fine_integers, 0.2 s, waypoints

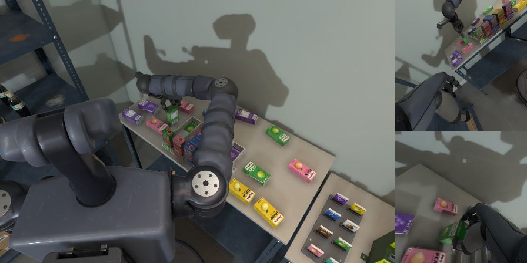R 609 -129 108, 0 0 -100, 56 -83 1, 27, tips 15 17 124, 15 75 125, 6 44 67, -10 40 59, -21 40 54. L 381 338 180, 0 0 -100, -67 74 0, 37, tips 15 -11 124, 15 -83 125, 6 -43 74, -10 -40 66, -22 -39 59. Camera -191 -190 877, 64 -4 -77, -8 -100 -1
60921,-12931,10779,29997,9192,60,2676,1494,1747,12401,1501,7493,12548,641,4352,6707,-953,4043,5940,-2105,4043,5410,38054,33822,17984,11276,-29322,30,3671,1519,-1122,12430,1483,-8252,12539,648,-4334,7388,-1010,-4042,6572,-2157,-3913,5909

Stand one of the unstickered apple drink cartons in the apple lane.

59490,-13331,14431,27211,15599,69,1263,1522,2435,12318,1564,6810,12463,641,4403,6433,-954,4146,5786,-2093,4038,5306,38035,33749,18047,11280,-29329,24,3691,1440,-1115,12428,1486,-8272,12540,648,-4396,7342,-1018,-4101,6522,-2125,-3919,5848
